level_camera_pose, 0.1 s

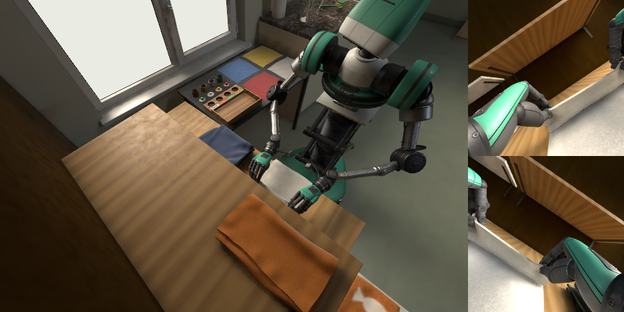R 61 889 491, -38 65 -66, -38 -76 -53, 0, tips 15 42 124, 22 52 126, 5 49 125, -12 47 122, -28 49 109. L 196 888 355, -64 64 -42, 51 77 39, 0, tips 15 -41 125, 23 -53 126, 6 -51 125, -13 -47 122, -28 -49 109. Base. Camera 949, -5 81 58, 100 6 0
R515722373462565434462424447000t500500500i500500500m500500500r500500500l500500500 L549722339436564458551577539000t500500500i500500500m500500500r500500500l500500500 B500500500

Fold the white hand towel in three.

R516725374461564434463423448000t507543472i496473486m500488493 L550724339436564458550577539000t507455471i495528486m498513493
